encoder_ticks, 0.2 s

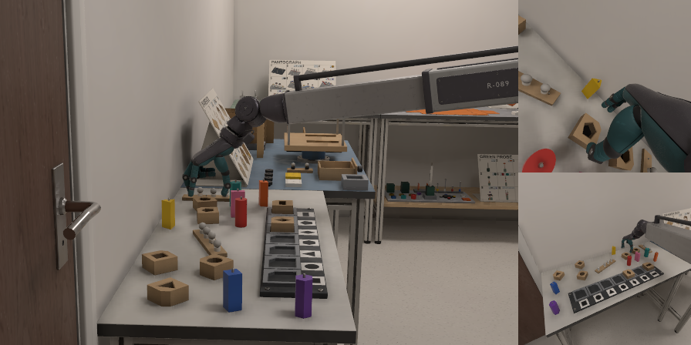R joints 26 80 310 21 -48 -36, 864 -325 81, 1 -1 -100, 100 1 1, 69, tips 15 5 123, 24 89 123, 6 89 123, -9 31 78, -18 32 70. Torso joints 693. Base. Camera 933 1362 504, -12 -97 -22, -99 12 2
2342,2962,310,2285,1505,1638,69,15,5,123,24,89,123,6,89,123,-9,31,78,-18,32,70,693,0,0,2048

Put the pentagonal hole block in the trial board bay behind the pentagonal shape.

2342,2953,315,2286,1509,1636,70,15,5,123,24,89,123,6,89,123,-9,31,77,-18,32,70,693,0,0,2048
